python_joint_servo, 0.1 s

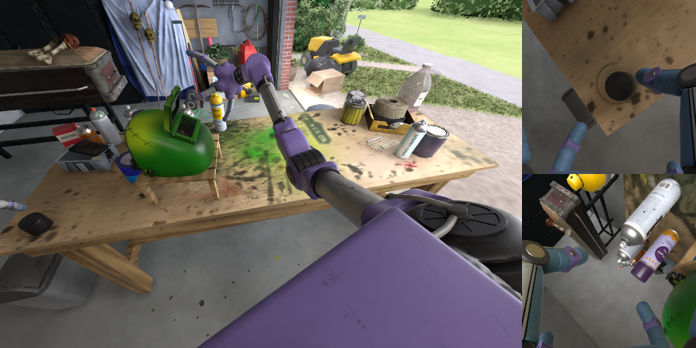R joints 55 16 62 75 -79 -109, 916 -284 279, 75 51 -42, -56 83 0, 105, tips 0 -50 179, 140 0 161, 0 75 179, -141 0 160. L joints 42 29 79 75 -114 105, 761 450 150, 48 -16 -86, -34 -94 -2, 100, tips 0 60 179, 146 0 157, 0 -60 179, -146 0 157. Camera 88 -42 630, 59 -37 -72, -53 -85 0
right.servo_j([0.959, 0.278, 1.078, 1.301, -1.372, -1.898])
right.gripper.move(0.105)
right.move_thumb(0.000, -0.050, 0.179)
right.move_index(0.140, 0.000, 0.161)
right.move_middle(0.000, 0.075, 0.179)
right.move_ring(-0.141, 0.000, 0.160)
left.servo_j([0.728, 0.506, 1.377, 1.310, -1.996, 1.835])
left.gripper.move(0.100)
left.move_thumb(0.000, 0.060, 0.179)
left.move_index(0.146, 0.000, 0.157)
left.move_middle(0.000, -0.060, 0.179)
left.move_ring(-0.146, 0.000, 0.157)

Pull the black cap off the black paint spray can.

finish()
